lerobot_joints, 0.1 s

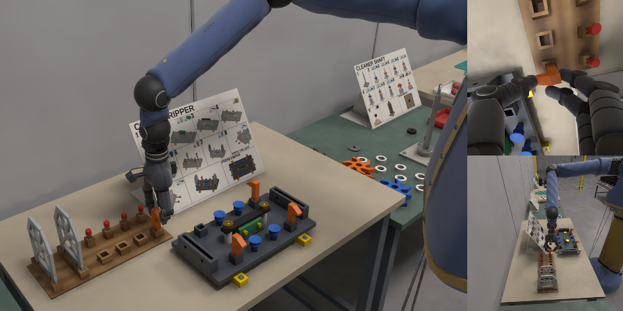R joints 91 27 -121 88 -60 0 -164, 811 -169 86, 1 -1 -100, 71 -71 2, 21, tips 0 -23 175, 15 29 179, -15 11 173. Torso joints 918. Base. Camera 273 826 919, 27 -82 -50, -95 -32 1
{"j1.pos": 91.0, "j2.pos": 27.1, "j3.pos": -120.8, "j4.pos": 88.3, "j5.pos": -59.8, "j6.pos": 0.4, "j7.pos": -163.5, "grip.pos": 14, "thumb_x.pos": 0.0, "thumb_y.pos": -23.3, "thumb_z.pos": 174.9, "index_x.pos": 15.2, "index_y.pos": 29.0, "index_z.pos": 179.0, "middle_x.pos": -15.2, "middle_y.pos": 11.0, "middle_z.pos": 173.4, "t1.pos": 917.6, "forward.pos": 0.0, "left.pos": 0.0, "turn_left.pos": 0.0}

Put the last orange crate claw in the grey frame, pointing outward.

{"j1.pos": 91.3, "j2.pos": 27.2, "j3.pos": -120.7, "j4.pos": 88.6, "j5.pos": -60.1, "j6.pos": 0.6, "j7.pos": -163.4, "grip.pos": 4, "thumb_x.pos": 0.0, "thumb_y.pos": -13.3, "thumb_z.pos": 172.5, "index_x.pos": 15.2, "index_y.pos": 10.5, "index_z.pos": 173.5, "middle_x.pos": -15.2, "middle_y.pos": 14.6, "middle_z.pos": 174.9, "t1.pos": 917.6, "forward.pos": 0.0, "left.pos": 0.0, "turn_left.pos": 0.0}
